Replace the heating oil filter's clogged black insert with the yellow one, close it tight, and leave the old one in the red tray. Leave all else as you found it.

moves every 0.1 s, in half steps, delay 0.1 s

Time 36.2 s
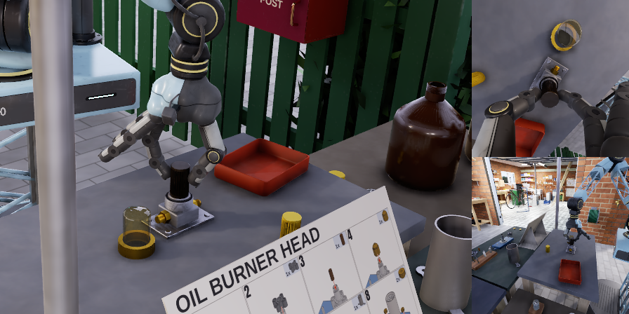C526 R485648537495600502404495529026t500472676i530621660m500521678r470622659e398509517

R499498499t500531486i500491507m500457476r500492506
R500486500t500531486i500491507m500457476r500492506
R500474500i500493505r500492506
R500464500r500492505
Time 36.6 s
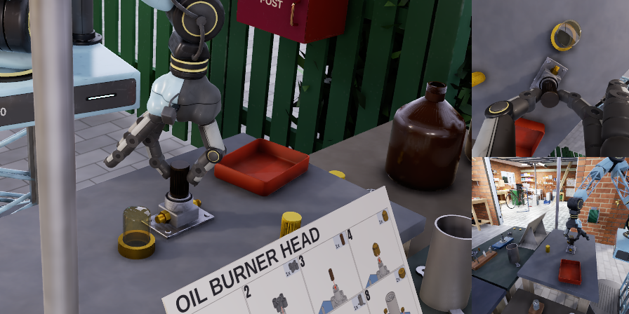C526 R485646537495600502404495529025t500473675i530610669m500521677r470614665e397509518

R500460500i500499501r500492505
R503446505r500492505
R509440514t500530487r500492505
R526452540r500492505
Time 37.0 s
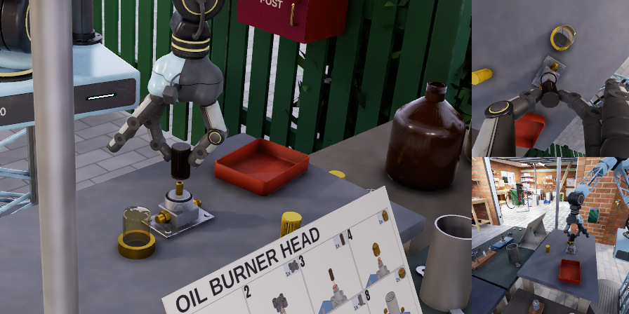C526 R486636538495600502404495529025t500473675i530608670m500521677r470604671e393505523

R546474568500502500500r500491504
R560488586
R562494590500502500500
R562498590500504500500
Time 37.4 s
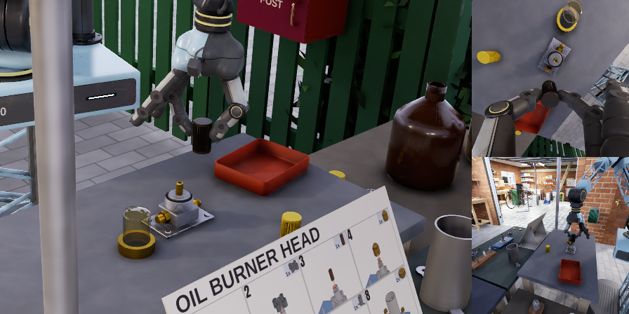C526 R497632554495600501405495530025t500473675i530608670m500521677r470595675e405502527

R563500591
R563502591501502499500
R562502590501502499500e584512511
R559508584503502500500e585522501
